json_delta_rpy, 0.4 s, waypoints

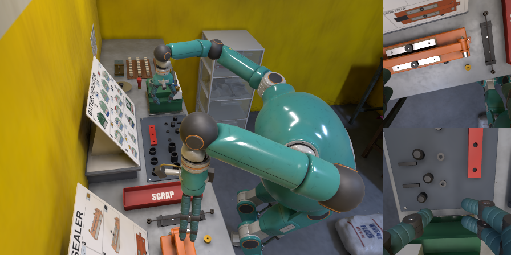R 567 -214 139, -2 -2 -100, 96 27 -2, 34, tips 0 -26 146, 12 25 147, -12 25 147. L 394 464 301, 0 0 -100, 0 -100 0, 126, tips 0 75 145, 12 -74 147, -12 -74 147. Base. Camera 397 858 862, 2 -78 -63, -99 -8 7

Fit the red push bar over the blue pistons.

{"right": {"position": {"x": 28.4, "y": 124.5, "z": -78.0}, "rotation": {"roll": 0.3, "pitch": -0.8, "yaw": -0.5}, "thumb": {"thumb_x": 0.0, "thumb_y": -0.1, "thumb_z": 0.0}, "index": {"index_x": 0.0, "index_y": 0.1, "index_z": -0.1}, "middle": {"middle_x": 0.0, "middle_y": 1.0, "middle_z": -0.1}}, "left": {"position": {"x": 0.0, "y": 0.2, "z": 0.0}, "rotation": {"roll": -0.1, "pitch": -0.1, "yaw": 0.0}}}
